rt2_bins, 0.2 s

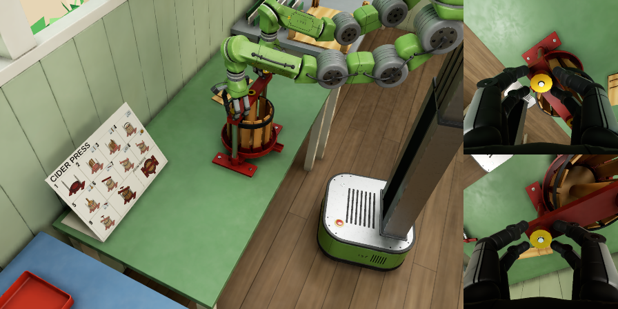R 591 42 292, 0 0 -100, 60 80 0, 35, tips 19 -25 146, 18 26 146, -18 23 147, -18 -27 146. L 648 306 293, 0 0 -100, 68 -74 0, 34, tips 18 25 147, 18 -25 147, -18 -25 147, -18 25 147. Base. Camera 387 1352 1228, 17 -66 -73, -97 -26 0

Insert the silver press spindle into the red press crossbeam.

0 128 128 128 128 128 128 188 128 128 128 128 127 128 128 128 128 128 129 128 128 128 128 128 128 128 188 128 128 128 128 128 128 128 128 128 128 128 128 128 128 128
